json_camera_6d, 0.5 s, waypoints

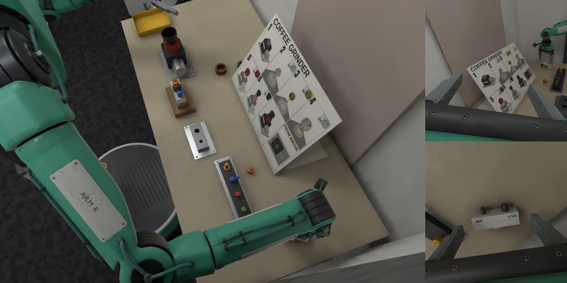R 238 242 845, 7 44 90, 95 25 -20, 110. L -87 -451 919, 83 51 -23, -52 85 2, 110. Base. Camera 944, -6 -44 -90
{"right": {"position": [0.238, 0.242, 0.845], "rotation": [0.315, -0.862, 0.398, 0.946, 0.255, -0.198], "gripper": 0.110}, "left": {"position": [-0.087, -0.451, 0.919], "rotation": [-0.204, -0.107, -0.973, -0.522, 0.853, 0.016], "gripper": 0.110}, "base": [0.000, 0.000, 0.000]}

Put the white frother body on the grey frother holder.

{"right": {"position": [0.237, 0.268, 0.887], "rotation": [0.324, -0.854, 0.406, 0.944, 0.265, -0.196], "gripper": 0.110}, "left": {"position": [-0.087, -0.451, 0.919], "rotation": [-0.204, -0.107, -0.973, -0.522, 0.853, 0.015], "gripper": 0.110}, "base": [0.000, 0.000, 0.000]}
